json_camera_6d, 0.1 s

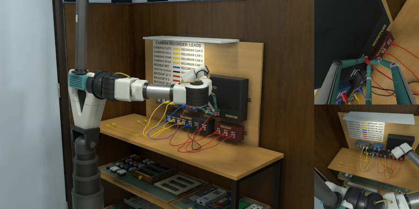R 320 40 2200, 52 58 63, -51 80 -32, 18, tips 0 -14 199, 8 14 199, -7 14 200. Base. Camera 717, -1 -97 -23
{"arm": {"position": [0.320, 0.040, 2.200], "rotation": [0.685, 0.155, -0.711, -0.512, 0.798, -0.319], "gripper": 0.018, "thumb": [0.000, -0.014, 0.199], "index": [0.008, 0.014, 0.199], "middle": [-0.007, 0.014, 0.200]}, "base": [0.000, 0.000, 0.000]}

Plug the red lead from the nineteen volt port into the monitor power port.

{"arm": {"position": [0.317, 0.045, 2.198], "rotation": [0.684, 0.156, -0.712, -0.506, 0.805, -0.310], "gripper": 0.017, "thumb": [0.000, -0.013, 0.199], "index": [0.008, 0.013, 0.199], "middle": [-0.008, 0.014, 0.201]}, "base": [0.000, 0.000, 0.000]}
